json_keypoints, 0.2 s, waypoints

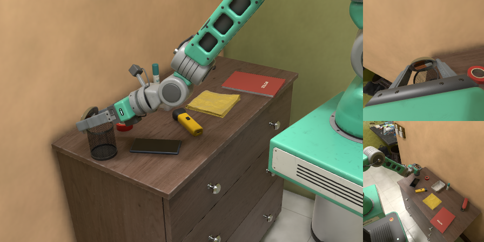R 656 310 816, 76 51 -41, 46 -86 -22, 77. Camera -248 813 1396, 64 -58 -51, -69 -72 -4
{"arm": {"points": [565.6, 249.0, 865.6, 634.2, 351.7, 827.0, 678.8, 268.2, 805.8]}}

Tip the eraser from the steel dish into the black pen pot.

{"arm": {"points": [565.1, 249.3, 861.0, 635.3, 347.3, 819.0, 674.9, 272.2, 800.1]}}
